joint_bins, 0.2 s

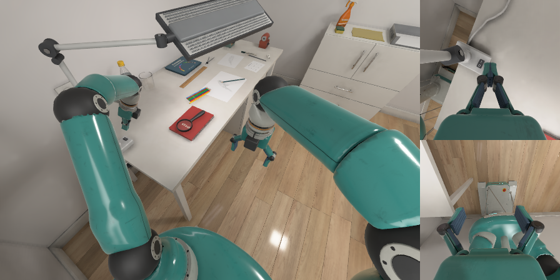R joints -43 39 79 -15 76 49, 430 85 201, 0 0 -100, 0 -100 0, 96. L joints 41 29 79 -46 66 92, 355 646 83, -28 34 -90, 91 41 -13, 0. Torso joints 411. Camera 124 41 641, 52 33 -79, 53 -85 0

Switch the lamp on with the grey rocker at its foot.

127 128 128 128 128 129 255 123 117 143 131 121 118 106 128
